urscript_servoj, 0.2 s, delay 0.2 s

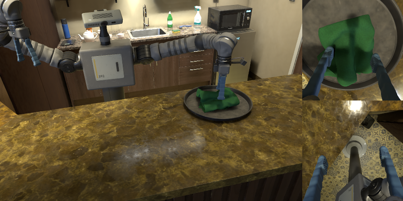R joints 166 59 -121 103 -116 160 -164, 326 -354 289, 0 0 -100, -66 -75 0, 124. L joints 132 71 -119 80 -126 129 -148, 483 570 83, 0 0 -100, 95 -32 0, 90. Camera 1439 109 645, -86 9 -51, 14 99 -5
servoj([2.8927, 1.0276, -2.1075, 1.8040, -2.0264, 2.7893, -2.8644]) # right
rq_move(0) # right
servoj([2.3028, 1.2391, -2.0785, 1.3999, -2.1962, 2.2544, -2.5841]) # left
rq_move(69) # left

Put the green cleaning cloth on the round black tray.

servoj([2.4748, 1.1027, -2.1707, 1.2296, -2.2532, 2.4649, -2.7971]) # left
rq_move(0) # left
